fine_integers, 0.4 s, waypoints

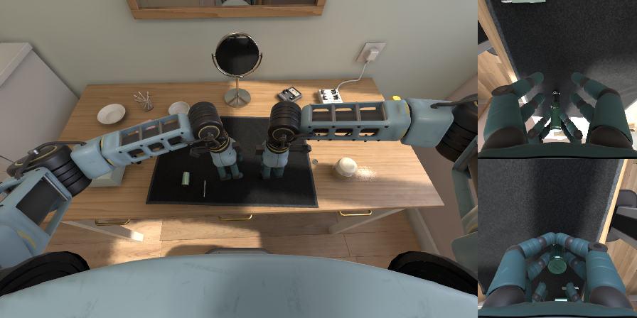R 396 -96 77, 2 1 -100, -100 -1 -2, 0, tips 19 -9 127, 19 4 125, -19 16 130, -19 -15 130. L 398 15 79, 1 -26 -97, 100 0 1, 40, tips 19 28 131, 19 -28 131, -19 -28 131, -19 28 131. Base. Head 0 60. Camera 120 0 617, 49 0 -87, 0 -100 0
39558,-9633,7697,-22182,21979,-142,0,1857,-853,12703,1857,350,12543,-1857,1623,12974,-1857,-1514,12978,39776,1456,7850,20760,20822,-2681,3987,1863,2807,13113,1857,-2801,13073,-1857,-2769,13078,-1857,2834,13098,0,0,0,-6,10511

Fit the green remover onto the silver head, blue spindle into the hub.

39574,-9641,7641,-22117,22065,-148,1466,1857,-1653,12999,1857,1496,12969,-1857,1520,12971,-1857,-1411,12976,39792,1444,7843,20761,20824,-2680,3993,1863,2802,13117,1857,-2888,13069,-1857,-2767,13071,-1857,2843,13092,-8,6,0,-25,10507
